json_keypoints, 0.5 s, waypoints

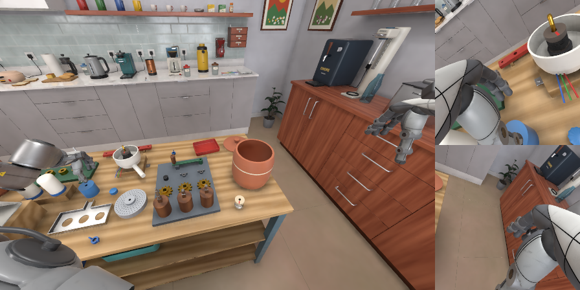R 567 -290 373, 0 0 -100, 100 0 0, 104, tips 9 -10 133, 25 112 135, 7 113 135, -11 113 131. L 380 699 111, 0 0 -100, -76 -65 0, 63, tips 12 -11 134, 26 -90 135, 7 -91 135, -11 -44 70. Base. Head 18 38. Camera 135 28 611, 75 24 -62, 31 -95 0
{"right": {"points": [566.8, -290.3, 492.5, 504.7, -290.5, 372.7, 628.4, -290.4, 372.4], "thumb": [8.8, -10.0, 133.1], "index": [24.9, 112.2, 134.9], "middle": [6.5, 112.7, 135.3], "ring": [-11.4, 113.1, 131.3]}, "left": {"points": [379.9, 699.5, 230.7, 348.4, 672.3, 110.8, 411.3, 725.9, 110.6], "thumb": [12.2, -11.2, 133.7], "index": [26.1, -89.7, 135.2], "middle": [7.1, -90.6, 135.5], "ring": [-10.5, -43.6, 69.6]}, "base": [0.0, 0.0, 0.000], "head": [0.313, 0.665]}

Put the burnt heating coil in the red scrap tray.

{"right": {"points": [567.4, -290.7, 492.2, 505.2, -290.6, 372.4, 628.9, -290.5, 372.1]}, "left": {"points": [532.8, 643.5, 301.2, 501.3, 616.6, 181.3, 563.9, 670.0, 181.1], "thumb": [12.3, -11.4, 133.7], "index": [26.1, -89.9, 135.2], "middle": [7.2, -90.4, 135.5], "ring": [-10.5, -43.7, 70.8]}}
